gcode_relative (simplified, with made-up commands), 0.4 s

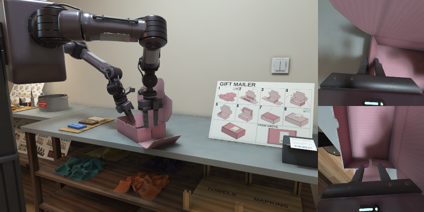R 486 -129 81, 1 0 -100, 100 0 1, 41. L 515 93 53, 43 -2 -90, -5 -100 0, 21. Base. Camera -149 -1012 378, 60 78 -19, 79 -62 -2

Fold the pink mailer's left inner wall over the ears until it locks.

T1 G91 G1 X0.3 Y-0.8 Z-0.3 A0.1 B0.0 C0.0 S42.5
T2 G91 G1 X5.7 Y9.1 Z-8.2 A-0.2 B-1.9 C0.1 S8.7
M100 (base) -0.1 -0.2 -0.1
